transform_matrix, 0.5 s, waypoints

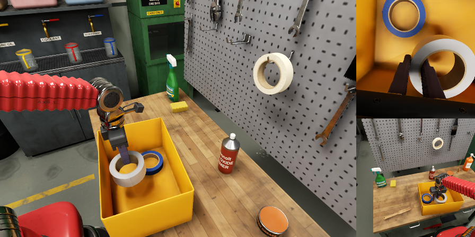R 395 123 132, 5 2 -100, -11 -99 -3, 21. Camera 353 -388 687, 35 71 -62, 90 -44 0
matrix: 0.993 -0.108 0.052 0.395 -0.109 -0.994 0.023 0.123 0.050 -0.029 -0.998 0.132; gripper: 0.021

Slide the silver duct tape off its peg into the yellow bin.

matrix: 0.994 -0.111 0.008 0.394 -0.111 -0.994 0.000 0.122 0.008 -0.001 -1.000 0.037; gripper: 0.000
